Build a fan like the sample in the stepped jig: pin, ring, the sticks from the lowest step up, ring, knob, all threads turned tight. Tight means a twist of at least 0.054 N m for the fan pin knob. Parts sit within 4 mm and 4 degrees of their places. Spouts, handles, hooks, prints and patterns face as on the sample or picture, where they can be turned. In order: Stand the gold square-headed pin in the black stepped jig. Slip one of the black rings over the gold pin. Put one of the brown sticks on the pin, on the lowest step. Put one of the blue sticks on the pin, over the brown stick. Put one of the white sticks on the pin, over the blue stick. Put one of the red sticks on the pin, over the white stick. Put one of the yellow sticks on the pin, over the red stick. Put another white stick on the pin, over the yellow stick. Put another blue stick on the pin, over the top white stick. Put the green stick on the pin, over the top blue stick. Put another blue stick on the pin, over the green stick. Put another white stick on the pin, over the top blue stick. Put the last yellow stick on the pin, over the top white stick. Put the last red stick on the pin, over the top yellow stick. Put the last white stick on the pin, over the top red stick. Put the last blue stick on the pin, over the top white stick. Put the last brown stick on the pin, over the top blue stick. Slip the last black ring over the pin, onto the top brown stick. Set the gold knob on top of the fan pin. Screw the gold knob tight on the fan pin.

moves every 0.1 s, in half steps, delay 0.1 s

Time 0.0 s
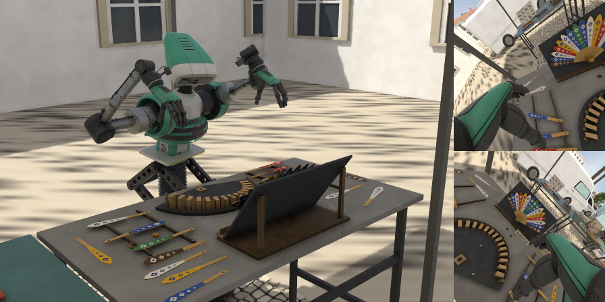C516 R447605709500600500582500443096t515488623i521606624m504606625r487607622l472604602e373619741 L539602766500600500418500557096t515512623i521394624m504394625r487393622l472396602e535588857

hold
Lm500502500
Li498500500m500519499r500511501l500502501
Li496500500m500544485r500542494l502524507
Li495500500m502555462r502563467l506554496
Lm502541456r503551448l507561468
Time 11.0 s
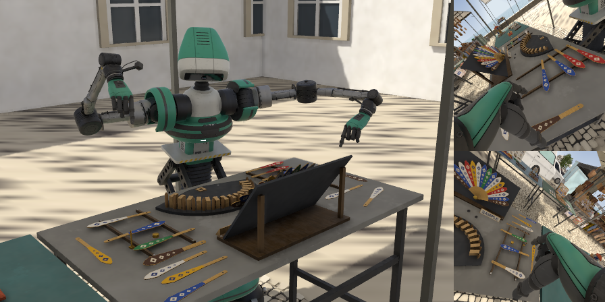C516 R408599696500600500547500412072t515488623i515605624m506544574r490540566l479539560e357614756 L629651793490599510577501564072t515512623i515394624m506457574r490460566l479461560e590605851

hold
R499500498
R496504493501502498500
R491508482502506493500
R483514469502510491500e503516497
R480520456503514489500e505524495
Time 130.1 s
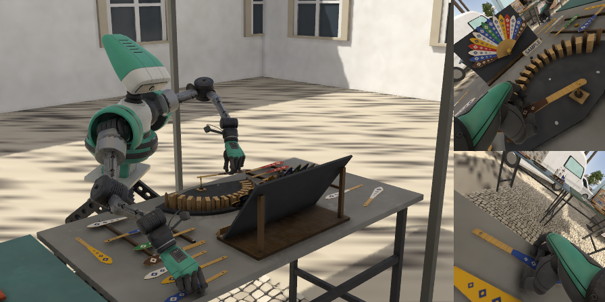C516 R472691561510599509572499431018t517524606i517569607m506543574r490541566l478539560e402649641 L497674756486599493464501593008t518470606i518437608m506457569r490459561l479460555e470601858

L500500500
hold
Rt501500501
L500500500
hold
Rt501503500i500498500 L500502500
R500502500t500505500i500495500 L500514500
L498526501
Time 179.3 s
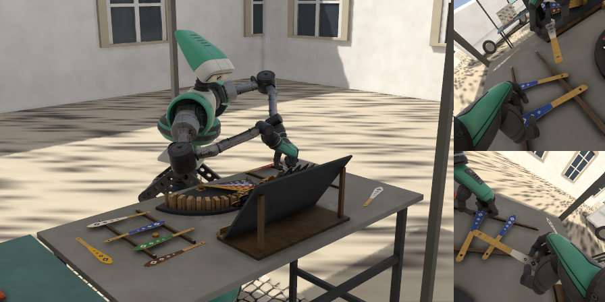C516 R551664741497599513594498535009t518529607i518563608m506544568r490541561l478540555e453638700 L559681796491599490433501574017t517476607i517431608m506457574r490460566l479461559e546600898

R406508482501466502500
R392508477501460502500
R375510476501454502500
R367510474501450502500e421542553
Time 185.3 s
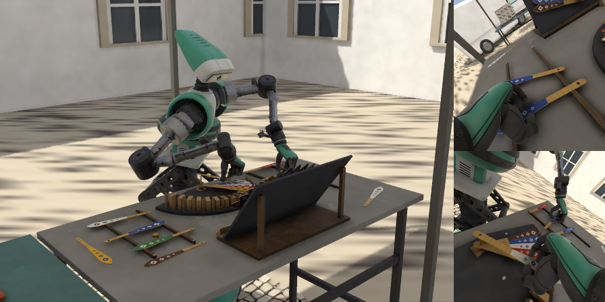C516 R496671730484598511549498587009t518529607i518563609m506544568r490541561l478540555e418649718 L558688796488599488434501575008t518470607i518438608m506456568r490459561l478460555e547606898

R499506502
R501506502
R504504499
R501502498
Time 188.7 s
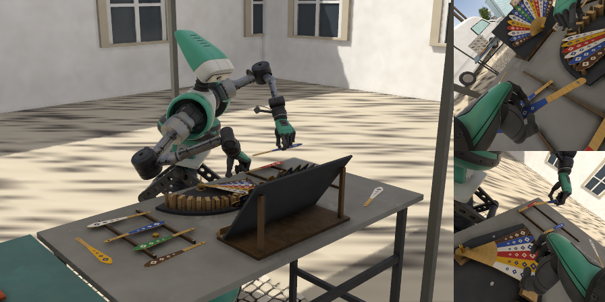C516 R509665730488599511564499577017t517524607i517570608m506543573r490541564l479539559e425645711 L555660797499600499475501597008t518470607i518438608m506456568r490459561l478460555e541590902

R614488500494550493500r500499501e551460457
R575494500496532493500
hold
hold
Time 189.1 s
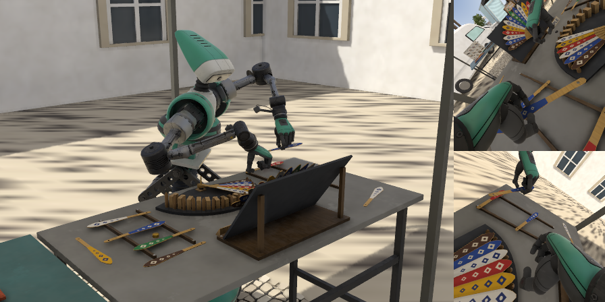C516 R528663730494599510583500556017t517524607i517570608m506543574r490540566l478539559e432639705 L555660797500600500478500598008t518470607i518438608m506456568r490459561l478460555e541590902

hold
R500500500
hold
Re505516505
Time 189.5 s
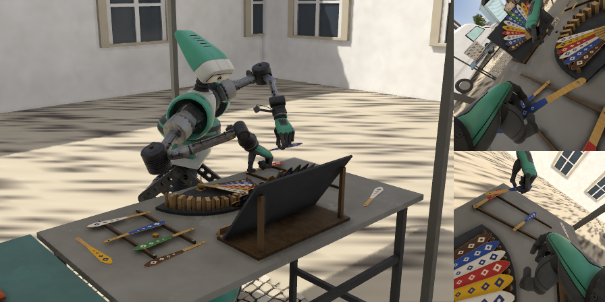C516 R528663730495599509583499556017t517524607i517570608m506543574r490540566l478539559e432640705 L554660797500600500478500598008t518470607i518438608m506456568r490459561l478460555e541590903

Re509532510
Re516544514
Re519548516
Re524550518
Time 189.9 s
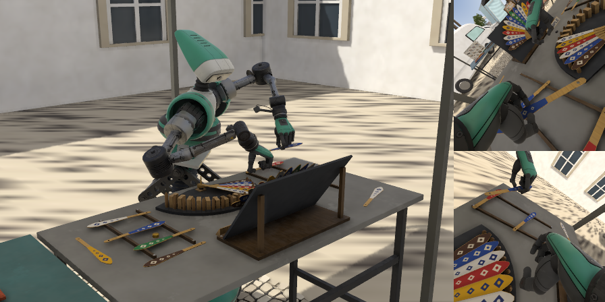C516 R528663730495599510583499556017t517524607i517570608m506543574r490540566l478539559e435648708 L554660797500600500478500598008t518470607i518438608m506456568r490459561l478460555e541590902

Re519538516
hold
hold
hold
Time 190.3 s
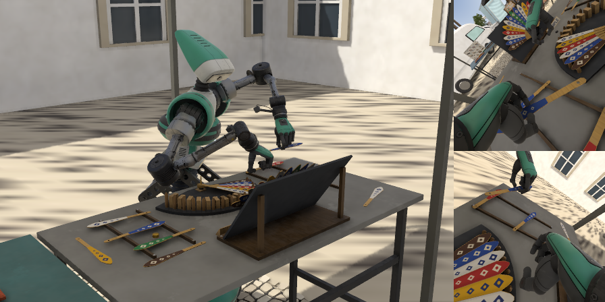C516 R528663730495599510583499556017t517524607i517570608m506543574r490540566l478539559e437652710 L555660797500600500478500598008t518470607i518438608m506456568r490459561l478460555e541590902

R549496499496522499500
R598492500493542498500
R621488504491552496500
R618490505491550496500
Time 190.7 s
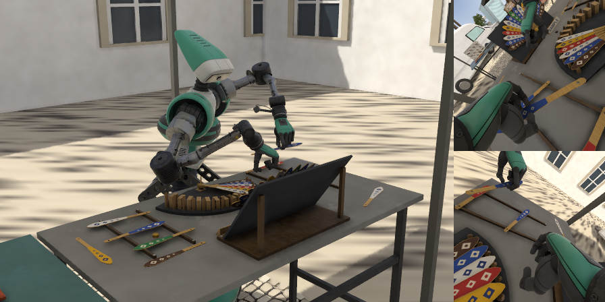C516 R540662730497600507592500540017t517524607i517570608m506543574r490540566l478539559e445642702 L554660797500600500478500598008t518470607i518438608m506456568r490459561l478460555e541590902

R590492503493538496500
R556494491495530497500e531354477
R540494495497522497500e529350492
R540494502497518497500e539370506
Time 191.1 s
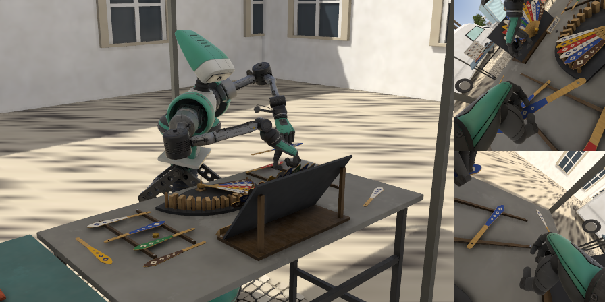C516 R556660729499600502599501515017t517524607i517570608m506543574r490540566l478539559e454611696 L555660797500600500478500598008t518470607i518438608m506456568r490459561l478460555e541590902

R540500510498514499500e547408512
R536496503498514499500e539440512
R521498501
hold
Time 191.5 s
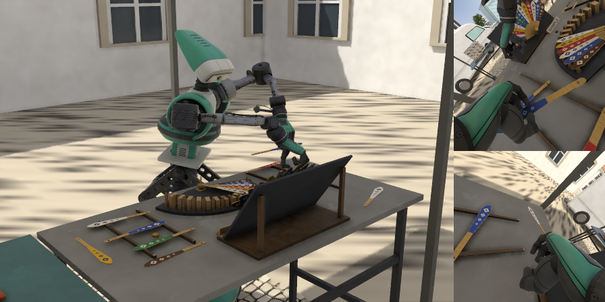C516 R564660730500600500600500505017t517524607i517570608m506543574r490540566l478539559e462596698 L555660797500600500478500598008t518470607i518438608m506456568r490459561l478460555e541590902

hold
hold
hold
B500500494
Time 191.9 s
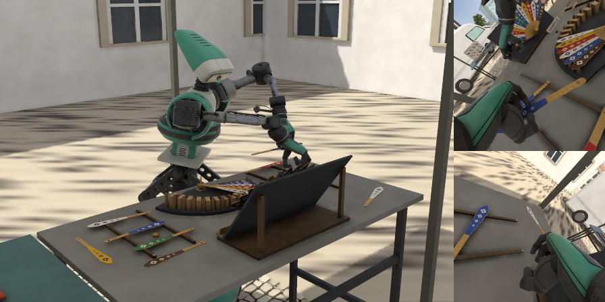C516 R564660730500600500600500505017t517524607i517570608m506543574r490540566l478539559e462597698 L555660797500600500478500598008t518470607i518438608m506456568r490459561l478460555e541590902

B500500484
B500499473
B500499463
B500499453
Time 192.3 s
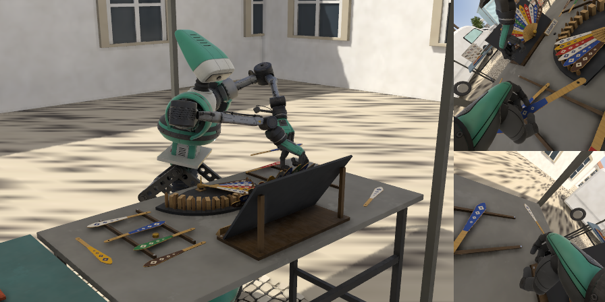C516 R559660724500600500600500500017t517524607i517570608m506543574r490540566l478539559e453597698 L553660792500600500483500599008t518470607i518438608m506456568r490459561l478460555e546590896

B501499444
B501498436
B501498430
R500500500 B500498424
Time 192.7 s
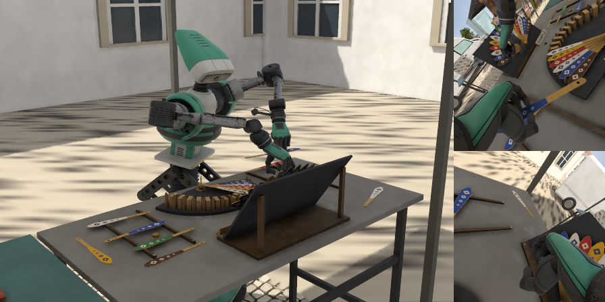C516 R541660707500600500599500483017t517524607i517570608m506543574r490540566l478539559e430597699 L546660775499600500500500600008t518470607i518438608m506456568r490459561l478460555e557590878

B500498420
L501498502499502498500 B500498417
B500498416
L500500500500500500500 B500498416
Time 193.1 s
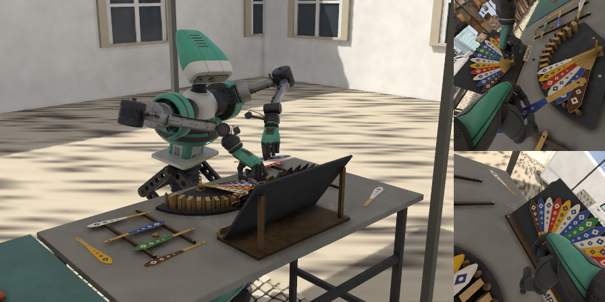C516 R511660689500600500592500461017t517524607i517570608m506543574r490540566l478539559e401596707 L532660754500600500523500597008t518470607i518438608m506456568r490459561l478460555e566590851

B501498417
B501498420
B501498425
B500498431
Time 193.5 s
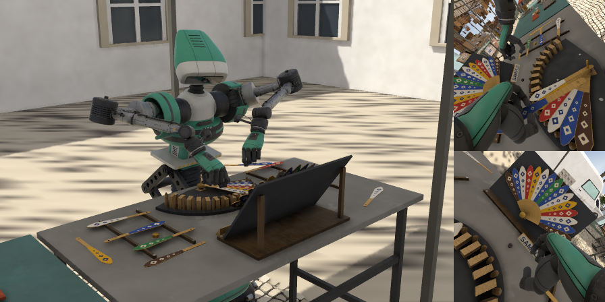C516 R478660679500600500581500441017t517524607i517570608m506543574r490540566l478539559e376596721 L513660736500600500545500589008t518470607i518438608m506456568r490459561l478460555e569590824

B500499438
B500499446
B500499456
B500499466
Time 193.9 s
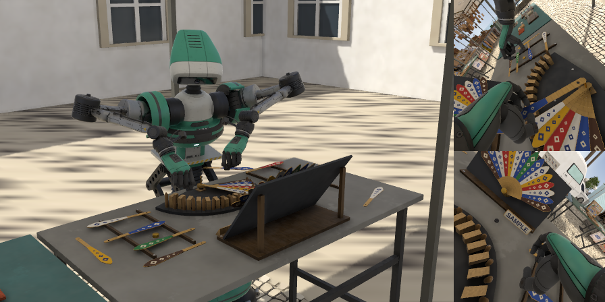C516 R452660676500600500569500428017t517524607i517570608m506543574r490540566l478539559e360597734 L496660727500600500560500580008t518470607i518438608m506456568r490459561l478460555e567590805

B500499476
B501500486
hold
hold
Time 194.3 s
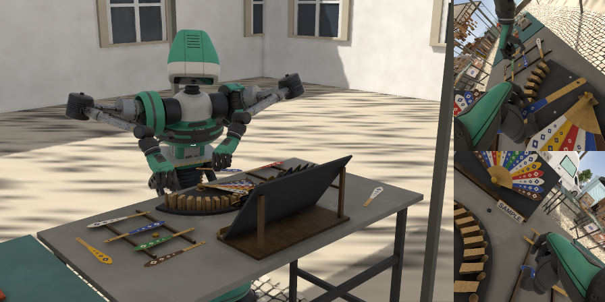C516 R443660676500600500565500424017t517524607i517570608m506543574r490540566l478539559e356597738 L490660724500600500564500576008t518470607i518438608m506456568r490459561l478460555e566590799

hold
hold
hold
hold
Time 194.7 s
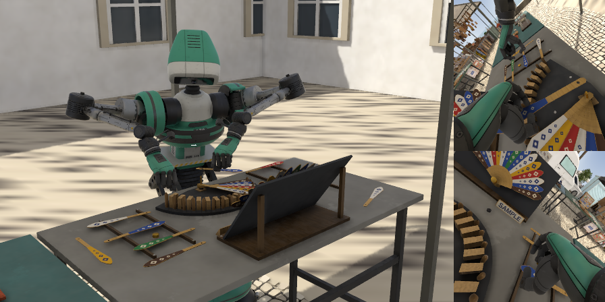C516 R443660676500600500565500424017t517524607i517570608m506543574r490540566l478539559e356596738 L491660724500600500564500577008t518470607i518438608m506456568r490459561l478460555e566590799

hold
R501502479501500498500 L502518501504500507500
R498506455 L504536505510500514500
R497510420505500495500 L505544505513498517500
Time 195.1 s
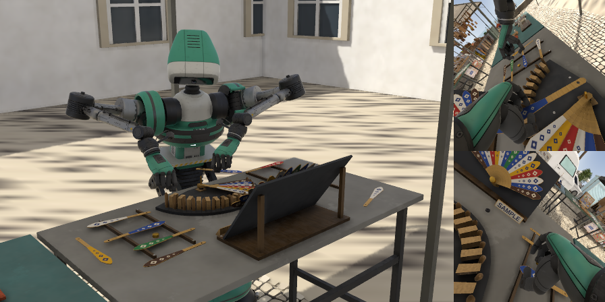C516 R443660672501600501565500424017t517524607i517570608m506543574r490540566l478539559e358595736 L491663725495600503564501577008t518470607i518438608m506456568r490459561l478460555e567593799

R496514393506500492500 L503536503511498516500
R496516379506500490500 L501522502
R496520377504502491500
R495532381504502491500
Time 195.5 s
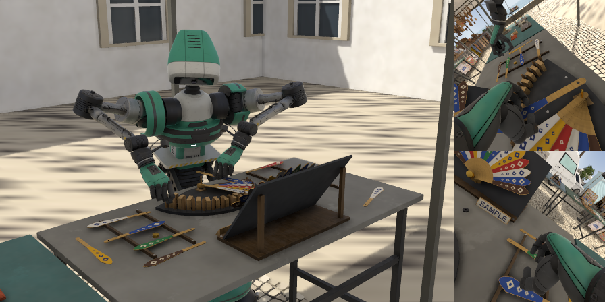C516 R443664649507600506565500424017t517524607i517570608m506543574r490540566l478539559e370594726 L491668725488599508564501577008t518470607i518438608m506456568r490459561l478460555e569598799

R494546394504500493500
R496562422503500495500
R498566453
R496556478
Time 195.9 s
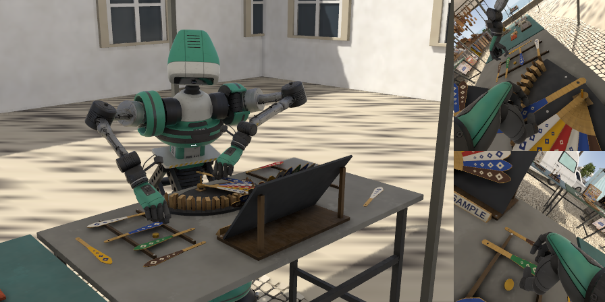C516 R442675633510599509565500424017t517524607i517570608m506543574r490540566l478539559e382604717 L491668725489599508564501577008t518470607i518438608m506456568r490459561l478460555e569598799

R496538493498502499500
R498518501
R501506502499500498500
hold
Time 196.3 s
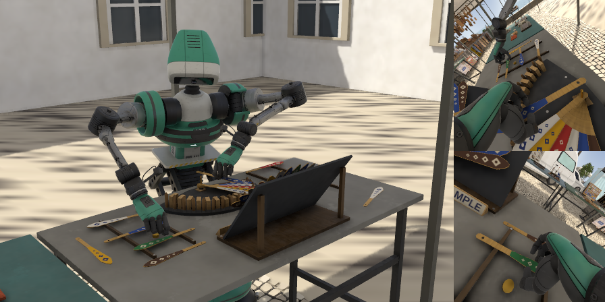C516 R442681632511599508565499424017t517524607i517570608m506543574r490540566l478539559e383607716 L491668726489599508564501577008t518470607i518438608m506456568r490459561l478460555e569598799

R500500500
hold
hold
R503514495 L504506505
R506528490 L506512509
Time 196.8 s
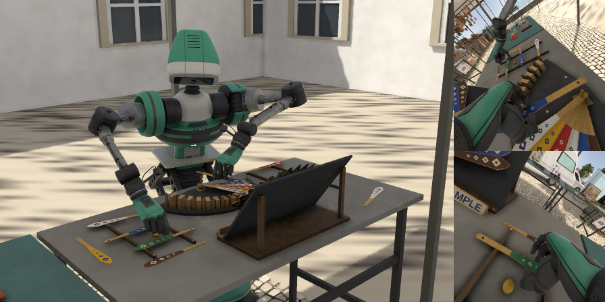C516 R442681631512599508565499424017t517524607i517570608m506543574r490540566l478539559e384608716 L491668726489599508564501577008t518470607i518438608m506456568r490459561l478460555e569598799

R506534490e532502489 L507516511502502501500
R502526493e529492492 L506514507
R499514498 L504510505
R498504501 L501508502
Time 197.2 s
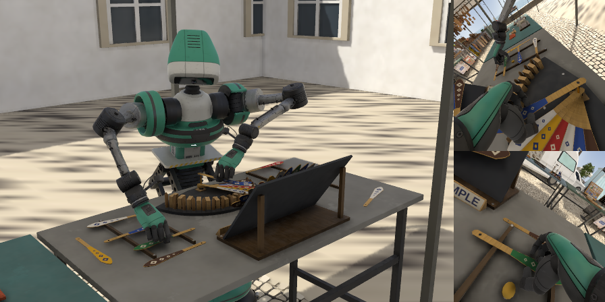C516 R443687630512599508565499424017t517524607i517570608m506543574r490540566l478539559e389608714 L492671727488599509564501577008t518470607i518438608m506456568r490459561l478460555e570600800

L498508501
L498508499
hold
L502504499
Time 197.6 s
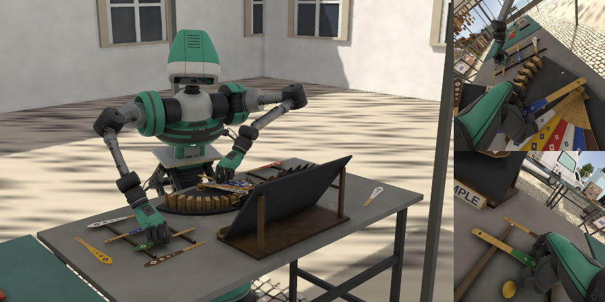C516 R443687630512599508565499424017t517524607i517570608m506543574r490540566l478539559e389608714 L492673727488599509564501577008t518470607i518438608m506456568r490459561l478460555e570601799

L502502501
L501502504
L497502503
L496502499
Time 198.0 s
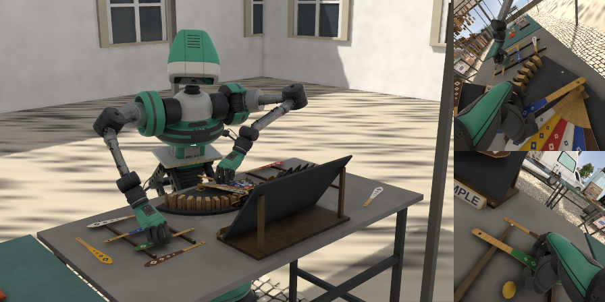C516 R443687630512599508565499424017t517524607i517570608m506543574r490540566l478539559e389608714 L492674728488599509564501577008t518470607i518438608m506456568r490459561l478460555e570601800

hold
L502500499
hold
hold
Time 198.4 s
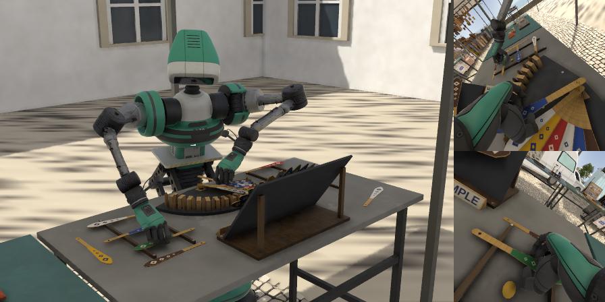C516 R443687630512599508565499424017t517524607i517570608m506543574r490540566l478539559e389608714 L492674727488599509564501577008t518470607i518438608m506456568r490459561l478460555e570601799

hold
Rt501503500i501497500 L501514502e497494497
R501500502t501505500i501495500 L501528502e496500493
Ri501495500 L501532502e498512492
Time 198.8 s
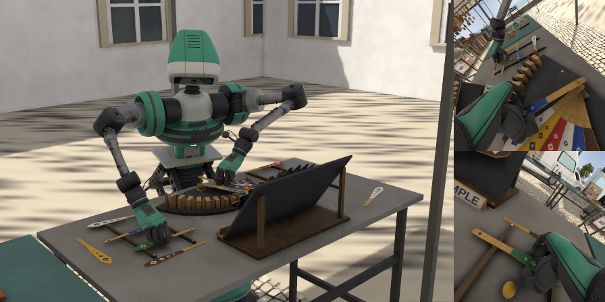C516 R443687630512599508565499424014t517527607i518567608m506543574r490540566l478539559e389608714 L492677728488599509564501577008t518470607i518438608m506456568r490459561l478460555e569601799

Ri500495500 L501528502e498516492
Ri500495500 L501518502
Rt500501500i500495500 L500506500
Rt500498499i500499499
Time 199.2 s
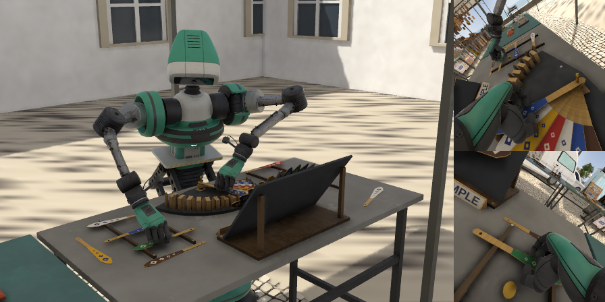C516 R443687630512599508565498424009t518529607i518562608m506543574r490540566l478539559e389608714 L492681728488599509564501577008t518470607i518438608m506456568r490459561l478460555e569603798

Rt500500499i500499499m500500498r500501498l501500499
Rt500501499m500500497r500500497l501500497
Rt500503499i500497499m500500497
Rm500500497r500500497
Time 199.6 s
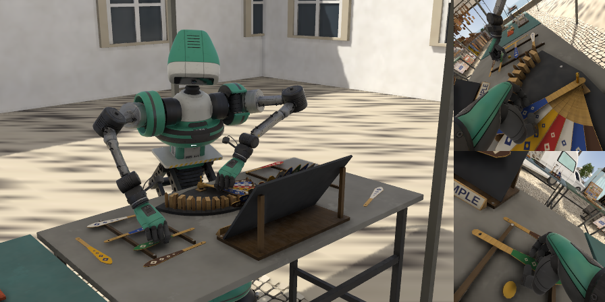C516 R443687630512599508565499424009t518529606i518562608m506543572r490540563l479539557e389608714 L492681728488599509564501577008t518470607i518438608m506456568r490459561l478460555e569603798

Rm500500497r500501498l500501498
R500496500 Lt499499499i501503499
R500478500t500501499r500501499 L500500500i500501500
R501454502 L500502500t500501500i500499500
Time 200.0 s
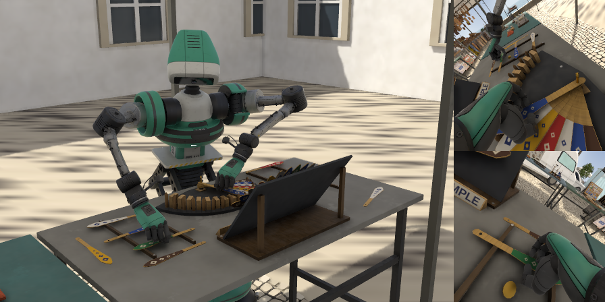C516 R443686630512599508565499424008t518530606i518562608m506543569r490541561l479540555e389607714 L492681728488599509564501577008t518470606i518438608m506456568r490459561l478460555e569603798

R505420509500496500500 Lt500502500i500499500
R510400522500488500500 L501496502t500503500i500498499
R527412553500472500500 L501474504t500504500i500496500
R544446585501458502500 L506450507500498500500t499504500i499493500m500500503r500500502l500500502
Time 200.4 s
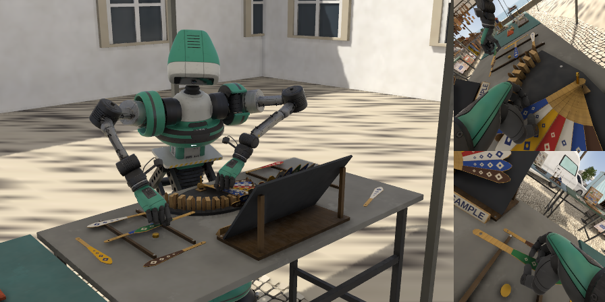C516 R445669635511599509572498430008t518530606i518562608m506543569r490541561l479540555e384598718 L492679728488599509564501577012t518473606i518436608m506456568r490459561l478460555e570603798

R554478608501450502500 L531428521500490500500i499495500m500501504r500501503l500501503
R558494613502446499500e478492512 L560422540500482500500m500501505e533466584
R559500617502444499500e488496508 L589446559500476500500m500500503r500500502l501501502e542480615
R561500616502444499500e495498504 L607478573500472500500r500500502e540506638
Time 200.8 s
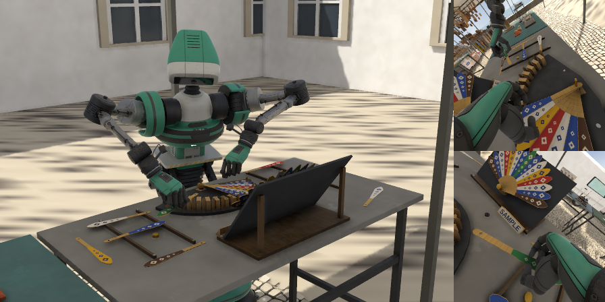C516 R457666657506599512592499461008t518530606i518562608m506543569r490541561l479540555e379595720 L503666735487599507555501583017t517476606i517431608m506457573r490460564l478461558e576597814

R560502614502444499500e502500499 L615498579500470500500l500500501e530530647
R558504615502444499500e509500495 L607502573502470499500l500500501e515540641
R558504615501444498500e517498493 L568502546502482499500e506530590
R558504615501446498500e524500489 L528502519
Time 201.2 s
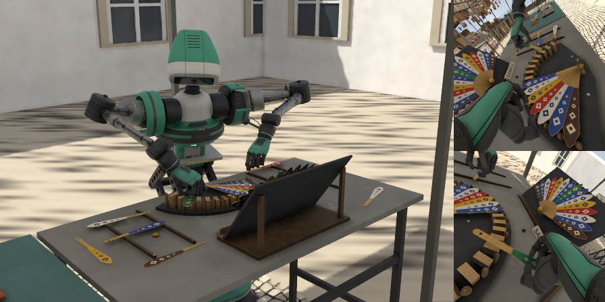C516 R469667681501599513600499499008t518530606i518562608m506543569r490541561l479540555e381595720 L523665748486599504539502592017t517476606i517431608m506456574r490460565l479461559e580604841

R556504613502446499500e532498487
R557502611502446499500e543498484
R558504613502446499500e552496484
R555502611502448499500 L500500500500498500500
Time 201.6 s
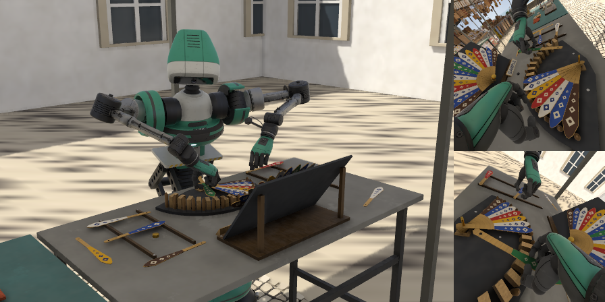C516 R481667704496599513593499537008t518530606i518562608m506543569r490541561l479540555e389594717 L523666748486599505539501592017t517476606i517431608m506456574r490460565l479461560e580604841

R548502599502454499500
R540500580502462499500 L498498501
R528500559499472498500
R519500538499482498500
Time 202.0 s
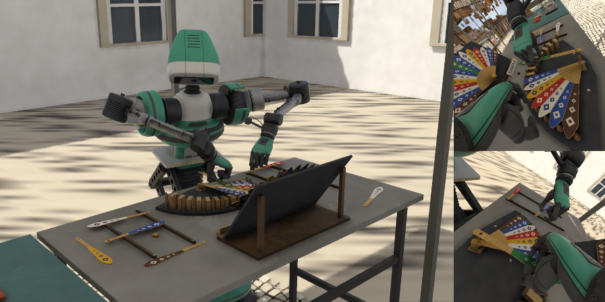C516 R489668721492599511579499562008t518530606i518562608m506543569r490541561l479540555e399594715 L523666748486599504538501592017t517476606i517431608m506456574r490460565l479461560e580604841

R509500518502490499500
hold
hold
R500500500
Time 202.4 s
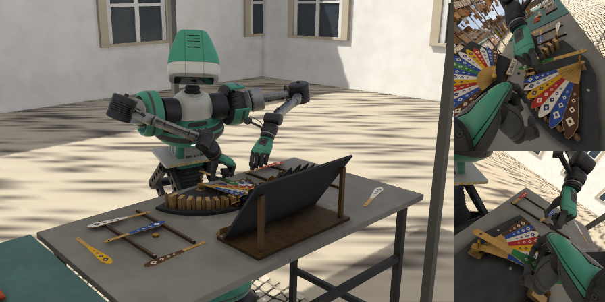C516 R491668724492599512576498565008t518530606i518562608m506543569r490541561l479540555e401594714 L523666748486599504538501592017t517476606i517431608m506456574r490460565l479461560e580604841

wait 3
Le502510501
Re499502498 Le503526503
Le504534505
Le501534502
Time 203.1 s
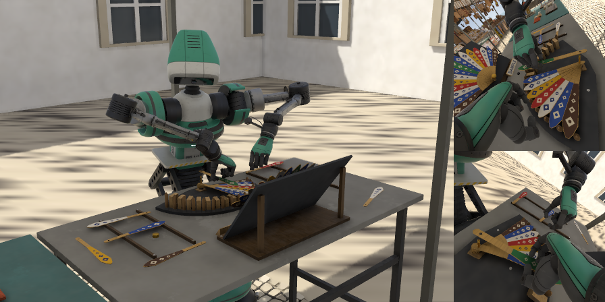C516 R491668723492599512576498565008t518530606i518562608m506543569r490541561l479540555e401594714 L523666748486599505538501592017t517476606i517431608m506456574r490460565l479461560e580608842

L502500501e500534500
Le501532504
R498504501 Le500536500
Le498536501
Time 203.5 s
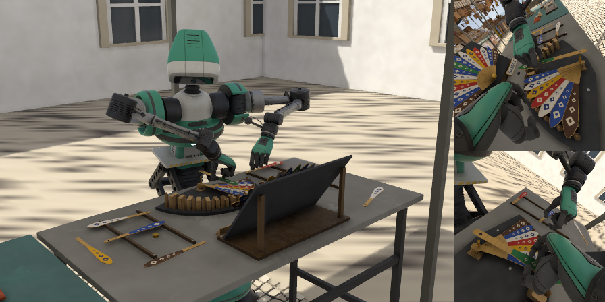C516 R491668724492599512576499565008t518530606i518562608m506543569r490541561l479540555e401595714 L524666748486599504538501592017t517476606i517431608m506456574r490460565l479461560e581615842

Le498530501
Le498532499
Le498532499
L500500500e496536499
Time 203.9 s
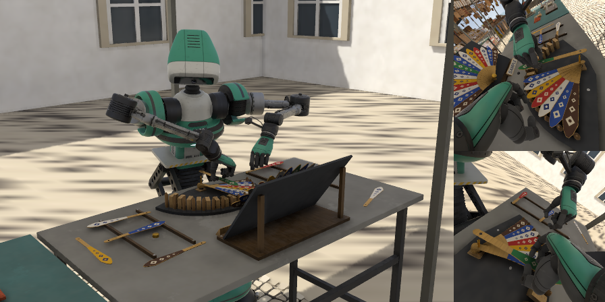C516 R491668724492599512576499565008t518530606i518562608m506543569r490541561l479540555e401594714 L524665748486599504538501592017t517476606i517431608m506456574r490460565l479461560e580621843

Le495534497
Le495536495
Le493540496
Le488554495
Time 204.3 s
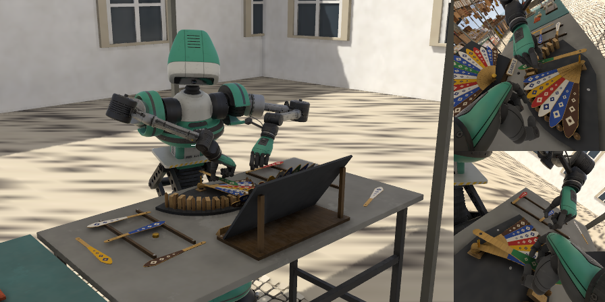C516 R491668723492599512576499565008t518530606i518562608m506543569r490541561l479540555e401594714 L524666748486599504538501592017t517476606i517431608m506456574r490460565l479461560e579628842

L501502502502500499500e488556493
L500500500e487550491
Le483556490
Le477562490
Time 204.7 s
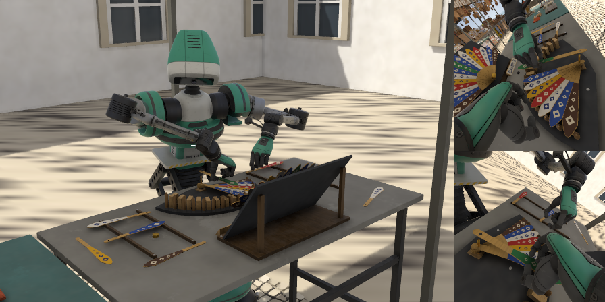C516 R491668723492599512576498565008t518530606i518562608m506543569r490541561l479540555e401594714 L524666748486599505538501592017t517476606i517431608m506456574r490460565l479461560e577639841

Le472566487
Le478550489
hold
hold
